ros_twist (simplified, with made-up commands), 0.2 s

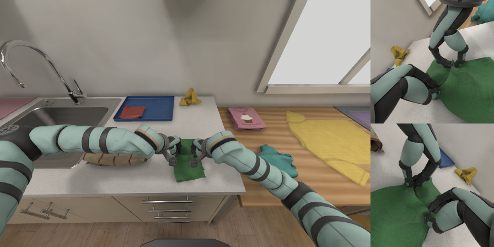R 434 -42 923, -3 11 -99, 96 27 0, 6, tips 15 36 99, 18 50 102, 4 59 103. L 436 35 935, -3 -11 -99, -90 43 -2, 0, tips 17 -39 102, 19 -49 106, 4 -42 103. Base. Head 0 35. Camera 153 0 1364, 73 0 -68, 0 -100 0

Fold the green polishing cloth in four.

right_twist: {linear: {x: 0.000, y: 0.000, z: 0.000}, angular: {x: 0.00, y: 0.00, z: 0.00}}
right_gripper: {position: 0.024}
right_thumb: {thumb_x: -0.007, thumb_y: -0.109, thumb_z: 0.037}
right_index: {index_x: 0.001, index_y: 0.077, index_z: 0.022}
right_middle: {middle_x: 0.000, middle_y: 0.042, middle_z: 0.009}
left_twist: {linear: {x: 0.000, y: 0.000, z: 0.000}, angular: {x: 0.00, y: 0.00, z: 0.00}}
left_gripper: {position: 0.000}
left_thumb: {thumb_x: 0.000, thumb_y: 0.000, thumb_z: 0.000}
left_index: {index_x: 0.000, index_y: 0.000, index_z: 0.000}
left_middle: {middle_x: 0.000, middle_y: 0.000, middle_z: 0.000}
cmd_vel: {linear: {x: 0.000, y: 0.000}, angular: {z: 0.00}}
head: {pan: 0.00, tilt: 0.00}
